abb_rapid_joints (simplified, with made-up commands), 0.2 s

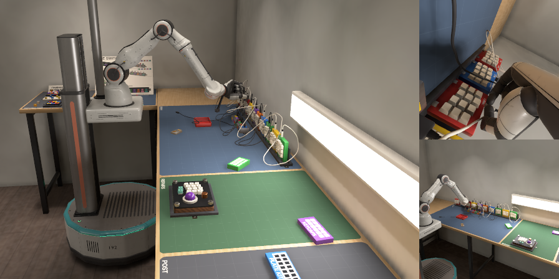R joints 10 43 103 -43 -70 -34, 821 51 115, 97 5 -22, -6 100 -4, 0, tips 24 54 154, 26 76 157, 9 65 89, -15 61 79, -31 60 72. Torso joints 499. Base. Camera 309 -2110 659, 12 93 -35, 99 -12 1
MoveAbsJ [10.3,43.3,102.8,-42.9,-70.3,-34.5], v10, fine, tool0;
g_MoveTo 0.0;
Set_thumb [23.5,53.9,154.5];
Set_index [26.2,76.1,157.1];
Set_middle [9.2,64.5,88.6];
Set_ring [-14.7,61.3,78.9];
Set_little [-31.4,59.5,71.6];
Set_torso [498.5];
Set_base [0.0,0.0,0.0];

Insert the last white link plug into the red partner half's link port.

MoveAbsJ [10.2,44.3,102.6,-42.4,-70.5,-35.0], v50, fine, tool0;
Set_thumb [29.9,84.8,135.1];
Set_index [33.2,47.1,135.2];
Set_middle [9.2,64.5,88.7];
Set_ring [-15.0,61.4,78.4];
Set_little [-31.6,60.3,70.9];
